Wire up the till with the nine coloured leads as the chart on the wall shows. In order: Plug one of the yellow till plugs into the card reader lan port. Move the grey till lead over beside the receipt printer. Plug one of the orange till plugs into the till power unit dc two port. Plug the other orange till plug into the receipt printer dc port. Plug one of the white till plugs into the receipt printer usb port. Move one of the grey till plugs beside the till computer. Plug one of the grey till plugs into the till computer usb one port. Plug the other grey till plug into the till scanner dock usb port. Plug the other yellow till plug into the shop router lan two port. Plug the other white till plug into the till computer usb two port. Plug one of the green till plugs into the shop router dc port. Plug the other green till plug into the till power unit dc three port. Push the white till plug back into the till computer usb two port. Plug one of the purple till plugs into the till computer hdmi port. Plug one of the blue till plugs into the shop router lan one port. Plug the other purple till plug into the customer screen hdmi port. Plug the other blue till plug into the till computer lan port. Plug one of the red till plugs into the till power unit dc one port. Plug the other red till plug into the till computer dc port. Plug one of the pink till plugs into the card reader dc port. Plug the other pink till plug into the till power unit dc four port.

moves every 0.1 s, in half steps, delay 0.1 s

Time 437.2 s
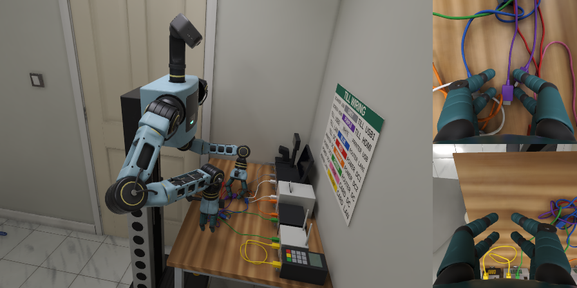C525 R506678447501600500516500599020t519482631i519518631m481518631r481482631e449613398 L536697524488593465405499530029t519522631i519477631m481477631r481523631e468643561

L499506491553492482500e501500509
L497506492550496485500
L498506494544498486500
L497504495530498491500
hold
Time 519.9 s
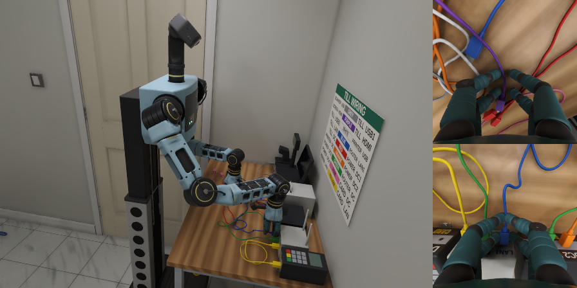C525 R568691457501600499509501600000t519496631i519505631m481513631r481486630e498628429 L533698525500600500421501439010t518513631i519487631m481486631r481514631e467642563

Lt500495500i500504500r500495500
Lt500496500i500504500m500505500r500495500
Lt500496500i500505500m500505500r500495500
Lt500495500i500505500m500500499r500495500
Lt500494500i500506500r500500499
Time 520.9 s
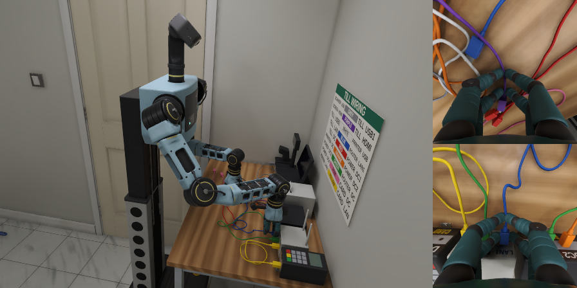C525 R568691457501600499509501600000t519496631i519505631m481513631r481486630e498628429 L533698525500600500421501439000t518507632i519491632m481491631r481508631e467642563

Lt501482490i500526485m500524487r500475486
Lt501483491i500524487m500522489r500477488
hold
hold
L503492501502502499500
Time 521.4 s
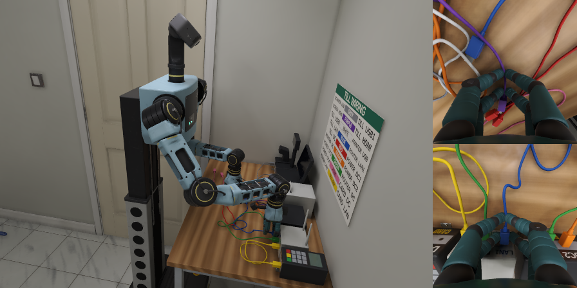C525 R568691457501600499509501600000t519496631i519505631m481513631r481486630e498628429 L533698525500600500421501439000t518507632i519491632m481491631r481508632e467642563

L506470501504504495500
L508444504508508490500m500523488
L511420509511512485500
L516410523514518481500t501480489i500528483m500527485r500473484
L523410540515528480500t501477486i500532479m500531481r500469480
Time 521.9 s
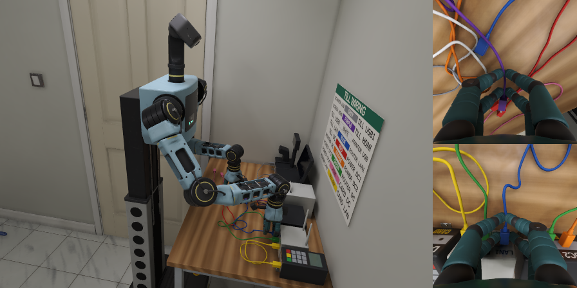C525 R568691457501600499509501600000t519496631i519505631m481513631r481486630e498628429 L534687526509599505418510444000t518507632i519491632m481491631r481507632e467642564

L531418559514536478500t501475484i500535475m500534477r500466476
L536428573512540479500t501472482i500538471m500537473r500463472
L538438583509544482500t500470479i500541467m500540469r500460468
L541450591507546485500t500469478i500542465m500541467r500459466
L542462595505548489500e511488597
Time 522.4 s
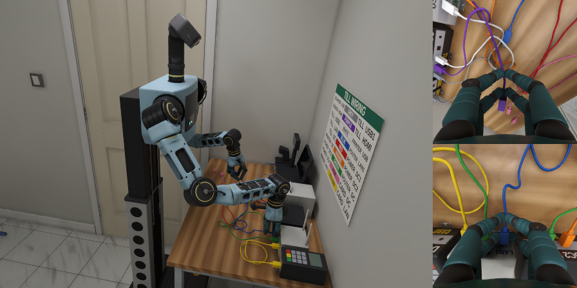C525 R568691457501600499509501600000t519496631i519505631m481513631r481486630e498628429 L540673539524597508409525467000t518506632i519493631m481491631r481507631e468643578

L541476601504548492500t500472480i500539467
L538484598502544496500
L534490588502538499500
L528494566502528499500t500473482i500538470m500539470r500461469
L519496538502518499500m500540469r500461468
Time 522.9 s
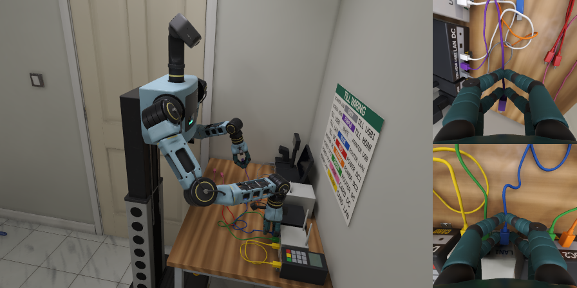C525 R568691457501600499509501600000t519496631i519505631m481513631r481486630e498628429 L547668558530596501405530497000t518504631i519494631m481491631r481506631e469639595

Lt500477485i500533476m500535476r500466475
L505500504t500482490i500526484m500527484r500473483
Lt500486493i500521489m500522488r500478488
hold
Li500521488
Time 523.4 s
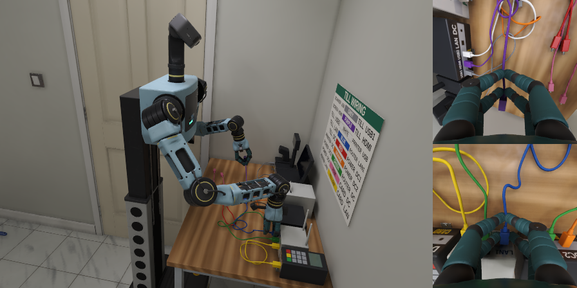C525 R568691457501600499509501600000t519496631i519505631m481513631r481486630e498628429 L549668561530595500405530503000t518505631i519493631m481490631r481507632e469638597

Lm500523488
hold
hold
hold
hold
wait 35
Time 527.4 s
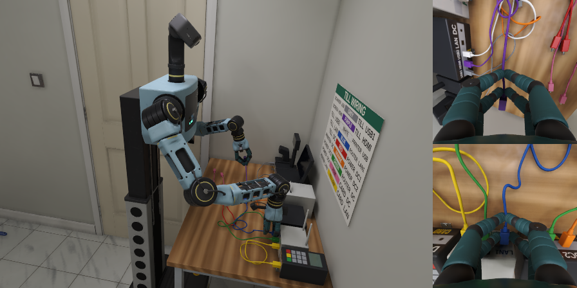C525 R568691457501600499509501600000t519496631i519505631m481513631r481486630e498628429 L549668561530595500405530503000t518505631i519493631m481490632r481507632e469638597

hold
hold
hold
hold
hold
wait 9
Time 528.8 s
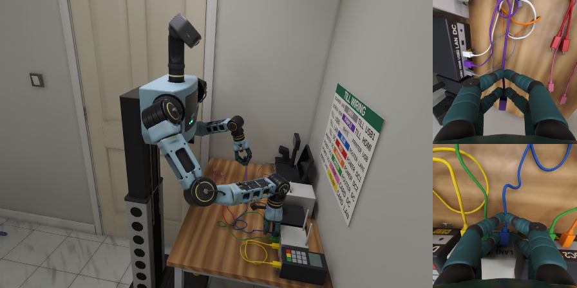C525 R568691457501600499509501600000t519496631i519505631m481513631r481486630e498628429 L549668561530595500405530503000t518505631i519493631m481490632r481507632e469638597

hold
hold
L513514518498498490500
L522526536495496479500
L532540556493492466500
L537550567491490455500t501483491i500526485m500527485r500473484
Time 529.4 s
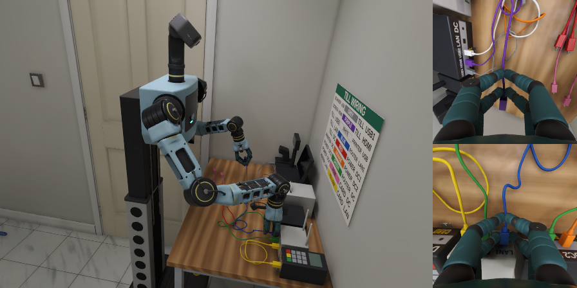C525 R568691457501600499509501600000t519496631i519505631m481513631r481486630e498628429 L551670564536593499407536501000t518505631i519493631m481490632r481507632e464635600

L537564567488488448500t501480488i500529481m500531481r500470480
L532576560483488441500t501478486i500533477m500534477r500466476
L523588547479488439500t501475484i500536473m500537473r500463472
L513594533479488442500t501473481i500538469m500540469r500460468
L504588519485492454500t501472480i500540467m500541467r500459466
